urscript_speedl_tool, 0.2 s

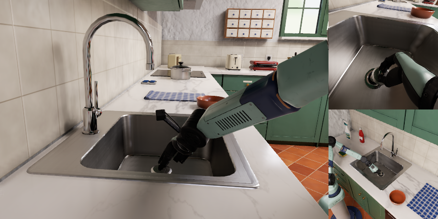R 3 369 725, -49 86 12, 22 0 97, 12, tips 15 33 124, 24 60 125, 6 60 125, -10 43 56, -22 42 51. Camera 1187, 1 25 97, 100 -2 0

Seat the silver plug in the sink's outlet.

speedl(in_tool([0.015, 0.005, 0.119, 0.00, 0.00, 0.00]), a=5)
rq_move(255)
set_thumb([0.000, 0.000, 0.000])
set_index([0.000, 0.000, 0.000])
set_middle([0.000, 0.000, 0.000])
set_ring([0.000, 0.000, 0.000])
set_little([0.000, 0.000, 0.000])
